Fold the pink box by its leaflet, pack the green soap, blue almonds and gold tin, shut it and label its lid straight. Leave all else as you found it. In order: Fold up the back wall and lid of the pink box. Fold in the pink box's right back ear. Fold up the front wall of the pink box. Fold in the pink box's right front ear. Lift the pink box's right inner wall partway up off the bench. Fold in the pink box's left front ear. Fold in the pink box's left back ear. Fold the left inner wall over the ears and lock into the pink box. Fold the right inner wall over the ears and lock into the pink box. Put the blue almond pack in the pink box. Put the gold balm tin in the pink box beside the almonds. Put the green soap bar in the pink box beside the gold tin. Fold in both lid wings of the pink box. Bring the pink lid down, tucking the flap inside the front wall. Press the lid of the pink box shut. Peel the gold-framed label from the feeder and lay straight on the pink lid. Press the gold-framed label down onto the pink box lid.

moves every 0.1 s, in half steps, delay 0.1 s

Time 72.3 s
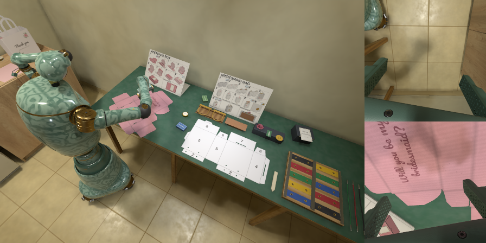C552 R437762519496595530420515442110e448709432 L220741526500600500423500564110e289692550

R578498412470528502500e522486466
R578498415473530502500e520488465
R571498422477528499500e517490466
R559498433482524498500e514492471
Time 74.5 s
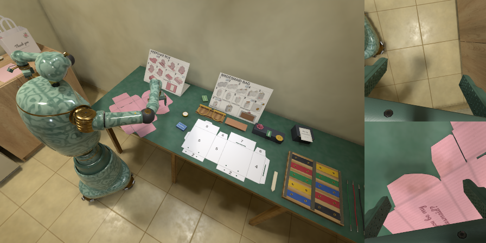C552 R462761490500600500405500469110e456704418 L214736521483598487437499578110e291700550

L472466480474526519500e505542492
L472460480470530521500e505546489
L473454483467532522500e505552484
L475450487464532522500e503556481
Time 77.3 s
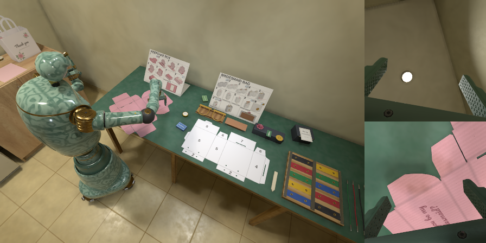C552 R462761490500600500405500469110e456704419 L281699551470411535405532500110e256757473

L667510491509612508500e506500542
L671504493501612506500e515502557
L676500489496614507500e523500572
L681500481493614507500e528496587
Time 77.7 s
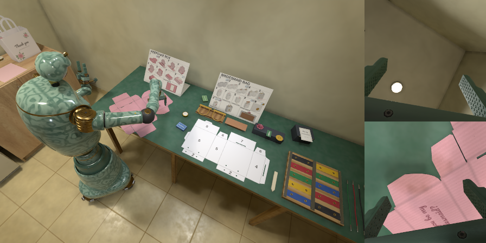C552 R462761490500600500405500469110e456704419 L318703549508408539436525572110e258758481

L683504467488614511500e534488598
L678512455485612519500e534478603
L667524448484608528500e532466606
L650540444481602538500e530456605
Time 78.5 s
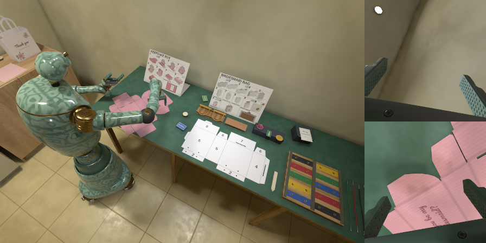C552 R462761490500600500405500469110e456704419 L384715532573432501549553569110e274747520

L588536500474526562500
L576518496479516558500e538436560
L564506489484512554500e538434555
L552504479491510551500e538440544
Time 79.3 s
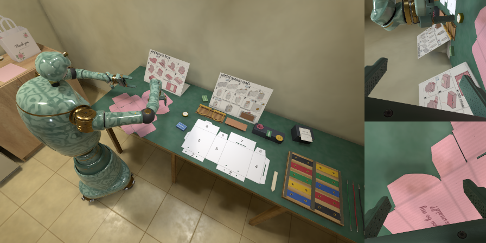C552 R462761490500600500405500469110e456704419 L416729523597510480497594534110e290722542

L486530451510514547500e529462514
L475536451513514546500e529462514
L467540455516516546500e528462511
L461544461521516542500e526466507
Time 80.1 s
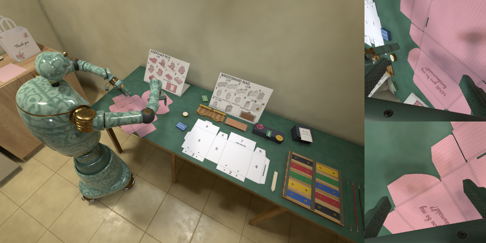C552 R462761490500600500405500469110e456704419 L404746505564572474451565558110e302707547

L454534490528514527500e523486498
L458530495527514524500e523488498
L462526500524514522500e523486498
L463522505523512520500e518492497
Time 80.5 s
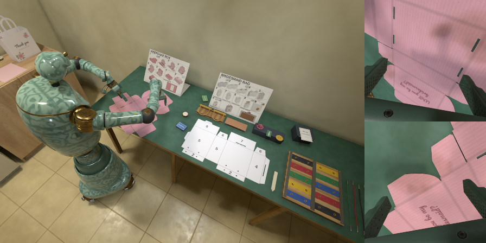C552 R462761490500600500405500469110e456704419 L395753503547587483447543573110e307704547

L468516506524512518500e518494497
L471512505521510516500e518492497
L476508508519510515500e515490498
L478508508517508511500e511494498
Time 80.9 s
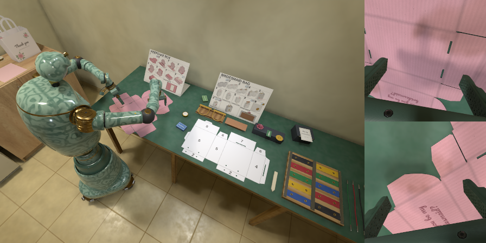C552 R462761490500600500405500469110e456704418 L387758504532595496449521584110e311702547

L481506507515508510500e508498498
L485502505512506508500e508498498
L490502505510506506500e508496498
L492500505508504505500e507496500
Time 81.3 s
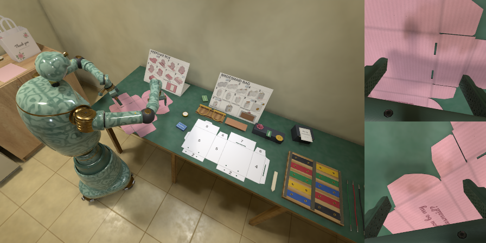C552 R462761490500600500405500469110e456704418 L383759506524597506454506589110e313701546

L493500503506502502500
hold
L497498501502500501500
hold
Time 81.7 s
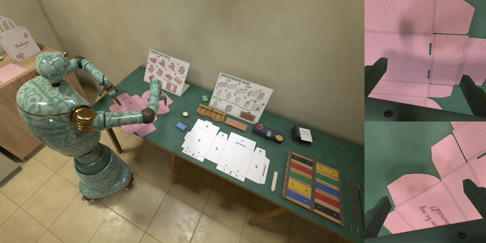C552 R462761490500600500405500469110e456704418 L381760506522597510456501590110e314701546

hold
hold
R501502503 L506510494500506500500
R505506508 L513522487500512500491
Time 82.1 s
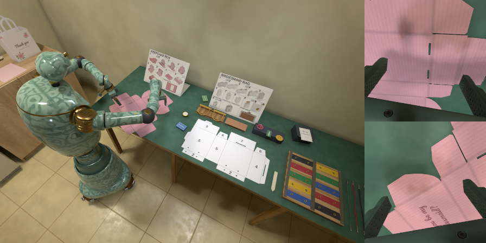C552 R462761490500600500405500469110e456704418 L381759507522597511456500590110e314701546

R509510515501496503500 L522540481499518502500
R514514523501494503495 L530554472498526503493
R517518530499494502500 L535560468499530502500
R517522532499494502497 L534560469499530502500
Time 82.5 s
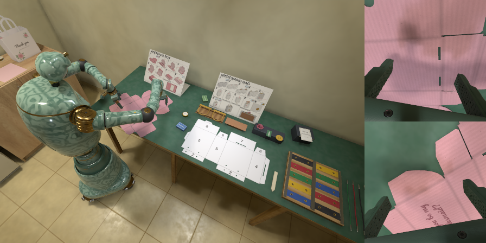C552 R464763494499600500406499466106e454706422 L386768502521598507469500595094e318707543

R519522534499492502500 L524552477499524502500
R521522535501492503497 L514542485500514500500
R518522535501494503500 L505532492
R516524531499494502500 L498524496500502500497
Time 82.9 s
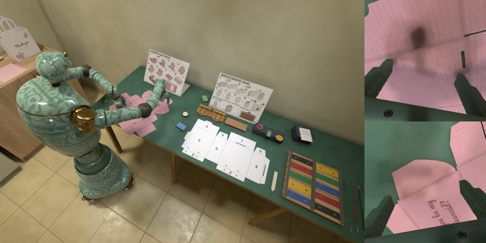C552 R468768500497600498408496462100e448707434 L391779498520598503485500599094e323716538

R510522518 L488510492500500500497
R502522504501498498500 L478510483498500499500
R499522497 L470510476
R497520498 L470510476497500498500
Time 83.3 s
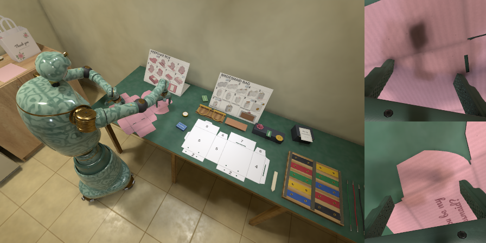C552 R471773505495600498409494459100e442708442 L391782497521598504487499599091e323717538

R495526497 L479512484499500487500
R495530497 L488512492501498472500
R495526497 L492512497501498465500
R496518500 L492512497501500465500
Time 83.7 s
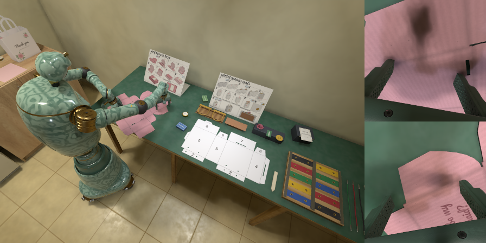C552 R470779505495600498409495458100e441711442 L387781494530595505487499599091e316721539

R498514499 L494512498501500465500
R500512500 L496512500503498466500
R500510500 L494512501502498468500
R500510500 L494510501501500469500
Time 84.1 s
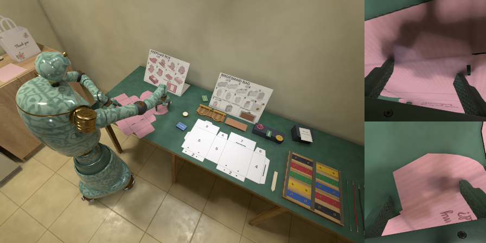C552 R469783504495600498409495458100e440713442 L387781493557582508487499599091e302729538

R500510500 L494512501499500483500
hold
hold
L499512502497498505500
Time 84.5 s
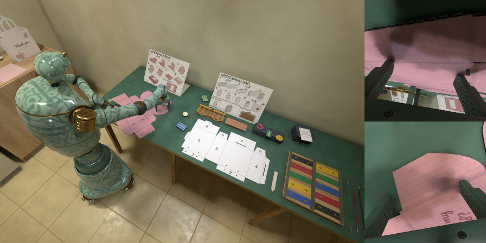C552 R469783504497600498409497459099e440713442 L386780493573568510488499599091e294733536

L499512502
hold
R498508499
R493508496
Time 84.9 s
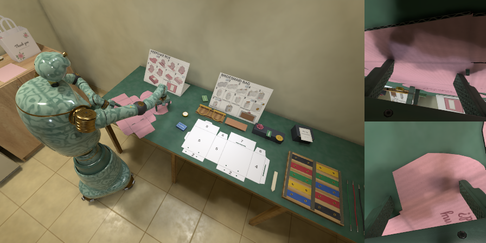C552 R469783504497600498409497459099e440713442 L386780493572568510487499599091e294733536

R489506491
R484504485500498504500
R482502484
R488502490497498505500
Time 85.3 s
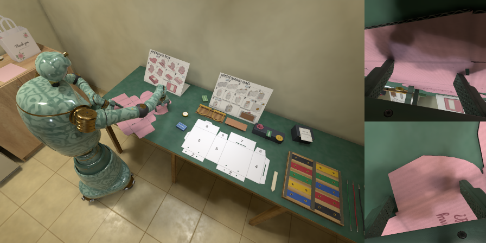C552 R467783503497600499409497458100e443714438 L387780493572568510487499599091e295733536

R493502496
hold
hold
R495488497507502507500
R493474496517504511500
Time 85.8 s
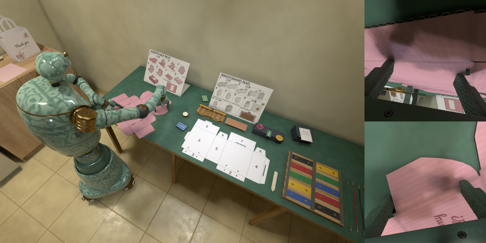C552 R467783502497600498410496457101e444714437 L387780493572568510487499599091e295733536

R492464497523506512500
R491460499526510515500
R489462502529514514500
R488466504527518513500
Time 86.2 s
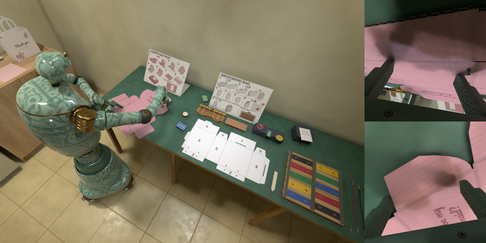C552 R466776501489598515408496462100e450715425 L387780493572568510487499599091e295733536

R488464504522522510500
R488460504517526506500e516490456
R483444494
R474426481502500501500
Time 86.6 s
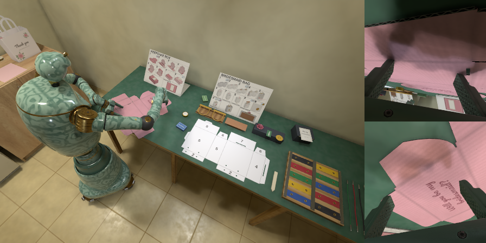C552 R464769502487594533403495474100e454715413 L387780493572568510487499599091e294733536

R469422471500492500500
R463426465500488500500
R458434459499484502500
R452442453499482502500
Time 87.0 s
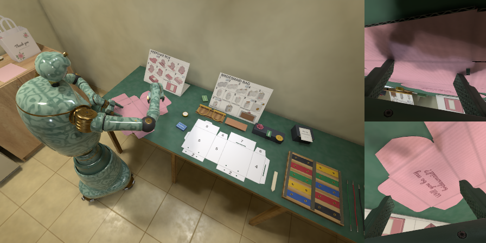C552 R458754497487593536403496475100e458708405 L387780493572568510487499599091e295733536

R445450445500480500500
R437462438499478502493
R433480431497478501500
R428498427497478501492
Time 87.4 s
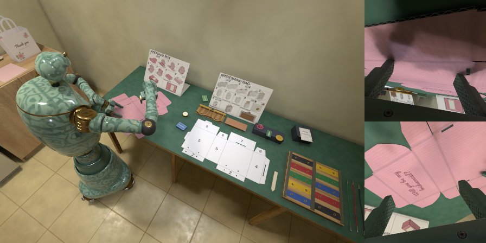C552 R444741484481592533408496461093e460703395 L387780493572568510487499599091e295733536

R428510430494476506500
R432516432489474510495
R436524437482476513500
R440532442478480516500
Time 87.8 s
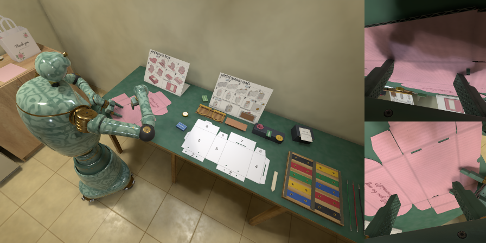C552 R430741471475593528415493448080e460702385 L387780493572568510487499599091e295733536

R444540450474488519500
R447542457473494520500
R459538467475496520500
R475528479483498515500
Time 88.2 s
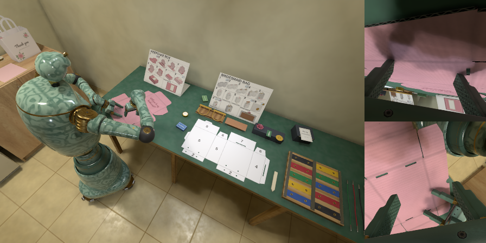C552 R416750458459591506424470442080e459704385 L387780493572568510487499599091e295733536

R495506497496500507500
R515486510507502497500
R540470523518502490500
R558462535528504487500
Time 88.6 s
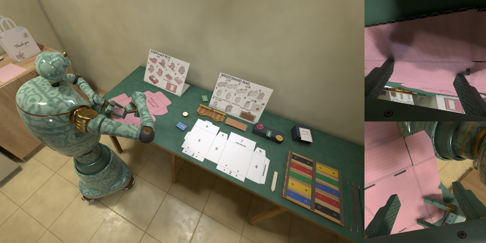C552 R414752456454589502426463443080e459705386 L387780493572568510487499599091e295733536

R568468542534506488500
R575478543533504493500
R583488541525504506500
R588500540518506521497
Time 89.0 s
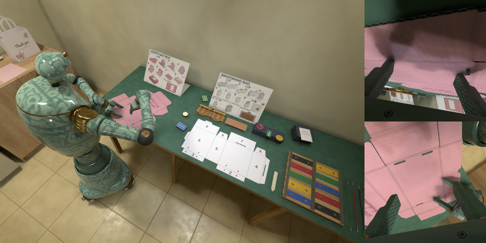C552 R426745463461590521423481440080e459703380 L387780493572568510487499599091e294733536

R587520535509506527500
R581536526501506529495
R575546520498506529500
R569548515494504527500
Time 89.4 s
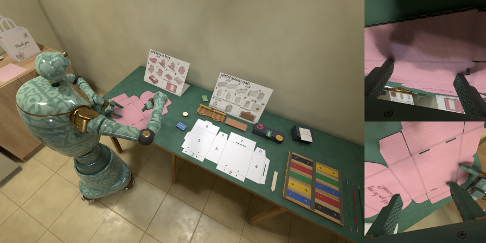C552 R448748472447578532424473441072e459707384 L387780493572568510487499599091e294733536

R550538511494504520500
R531524508496502514500
R514512504
R503504502499500502497
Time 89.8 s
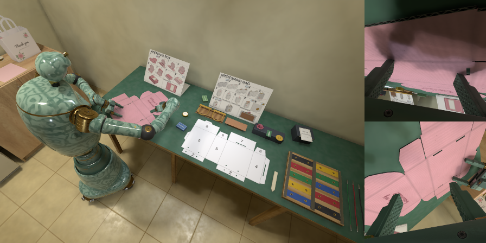C552 R459756474436570531428459444072e458712395 L387780493572568510487499599091e294733536

R500502500498502499497
hold
hold
hold
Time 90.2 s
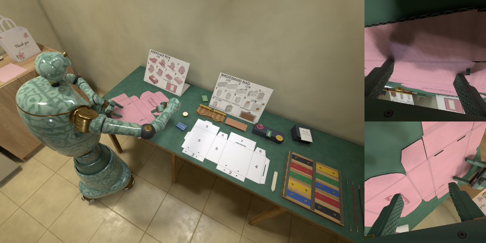C552 R460757474435569531428457445069e458712396 L387780493572568510487499599091e294733536

R503506514495500492504
R508514529490500482511 L497514501
R514522545483502470500 L497514501
R517528556478504464507
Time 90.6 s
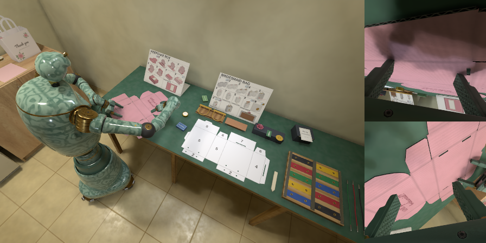C552 R461759477440574528426460446080e458711399 L387780493572568510487499599091e294733536

R517528559477504462500 L497516501
R519528560477504459507
R520526561478504457500 L497518501
R519526560478504460506
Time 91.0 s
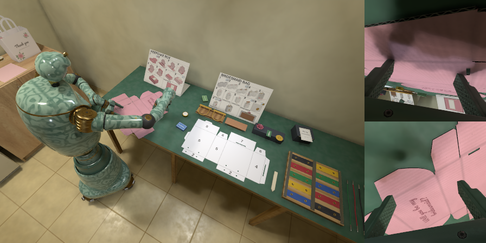C552 R464765489464592515415474454094e456709415 L387780493572568510487499599091e294733536

R518530554477504462500
R516536546480502464500 L497520498
R509552530489502476500
R502564511 L497522501
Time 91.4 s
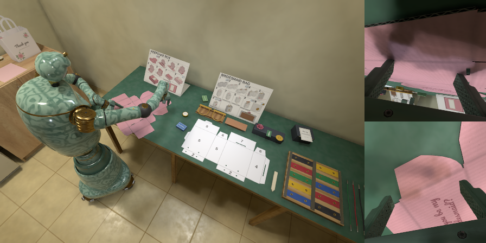C552 R468772501491600500409492458100e448707434 L387780493573568510487499599091e294733536

R499552502
R500528500 L497522501
R500516500
R499514502
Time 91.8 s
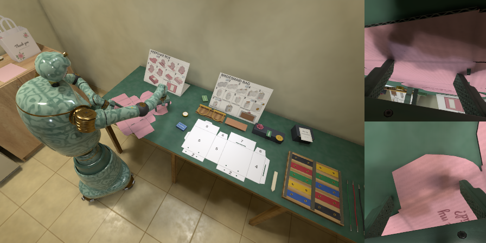C552 R468782502495600498409495459100e444712438 L387780493573568510487499599091e294733536

hold
R500506500
hold
hold
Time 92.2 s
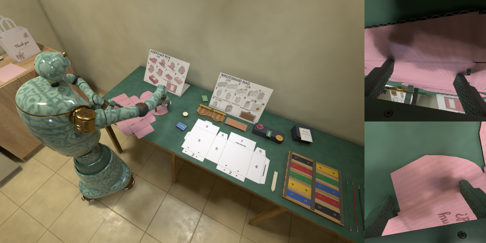C552 R468783502496600499409496459100e443712438 L387780493573568510487499599091e294733536

R495504497
R490504494
R488504492
R488504490
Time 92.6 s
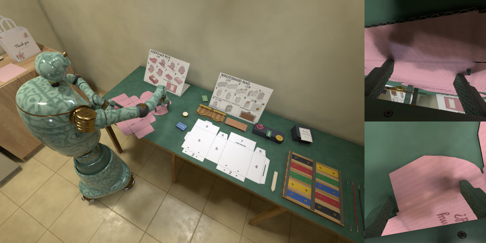C552 R467783502496600499409496459100e445713436 L387780493573568510487499599091e294733536

R491504492498500503500
hold
hold
R495488497506502506500e514492483
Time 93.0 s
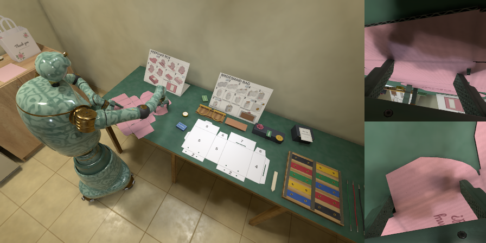C552 R467783501497600499409497459101e446713435 L387780493573568510487499599091e294733536

R493472496514504511500e528488461
R492462497522506514500
R490462501529508514500
R487464501529514514500
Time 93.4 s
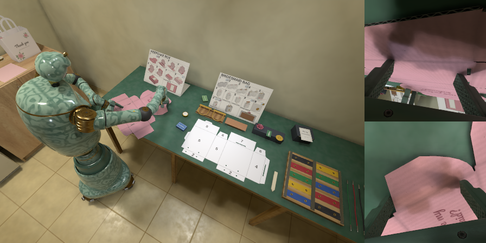C552 R466778500491599509408496461101e450711427 L387780493573568510487499599091e294733536

R486466503527518513500
R485464505522522510500
R482460505517524506500
R476444497509516504500
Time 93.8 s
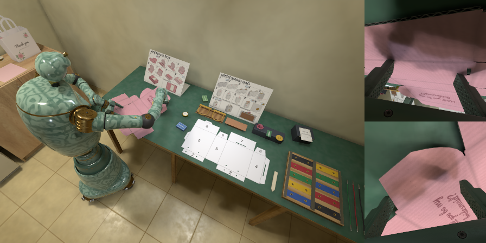C552 R464771501487594531404496473101e455712414 L387780493573568510487499599091e294733536

R469426482502502504500
R461420472500492504500
R456424465501486503500
R452432460499484502500
